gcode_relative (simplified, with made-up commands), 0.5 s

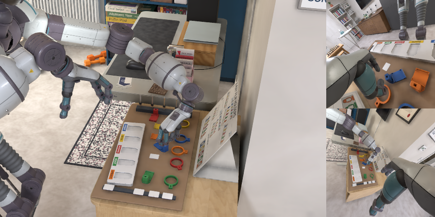R 477 -342 524, 0 0 -100, 72 70 0, 119, tips 21 -14 152, 30 130 154, 6 130 155. L 739 81 64, -1 -1 -100, 65 76 -2, 16, tips 24 -32 133, 26 -84 135, 8 -54 93. Camera 740 -1412 1230, -2 84 -55, 100 4 3

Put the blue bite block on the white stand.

T1 G91 G1 X0.0 Y0.1 Z0.0
T2 G91 G1 X-9.0 Y7.8 Z-36.8 A-0.4 B-0.2 C-1.3 S16.8
